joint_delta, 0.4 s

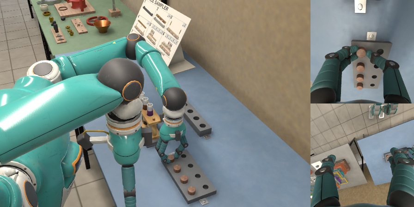R joints 38 147 11 106 -30 95 119, 328 -293 344, 0 0 -100, 0 100 0, 126, tips 0 -75 146, 12 74 147, -12 74 147. L joints 112 53 -83 105 -83 81 92, 470 80 37, -2 -1 -100, 96 28 -3, 18, tips 0 17 146, 12 -17 147, -12 -18 147. Torso joints 410. Base. Camera 336 -743 856, 8 81 -58, 99 -11 -1

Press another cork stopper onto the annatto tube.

R497499499503499497500500 L521510499501523508494482t500467479i500527486m500527486 T502 B500500500
